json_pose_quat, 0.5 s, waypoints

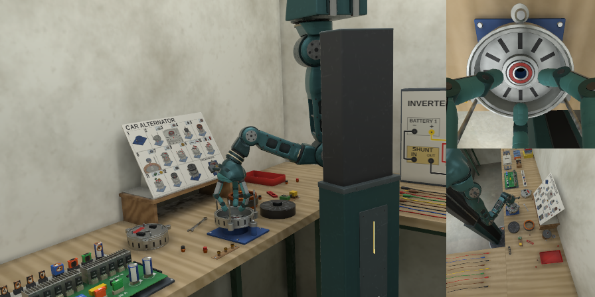R 191 264 97, 1 -1 -100, -18 -98 1, 45, tips 0 -31 152, 27 16 152, -26 15 152. Base. Camera -1051 967 552, 86 -47 -18, -49 -87 -6
{"arm": {"position": [0.191, 0.264, 0.097], "rotation": [0.004, 0.996, -0.089, 0.005], "gripper": 0.045, "thumb": [0.000, -0.031, 0.152], "index": [0.027, 0.016, 0.152], "middle": [-0.026, 0.015, 0.152]}, "base": [0.000, 0.000, 0.000]}

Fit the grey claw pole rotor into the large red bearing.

{"arm": {"position": [0.191, 0.264, 0.119], "rotation": [0.002, 0.996, -0.090, 0.001], "gripper": 0.048, "middle": [-0.027, 0.016, 0.152]}}
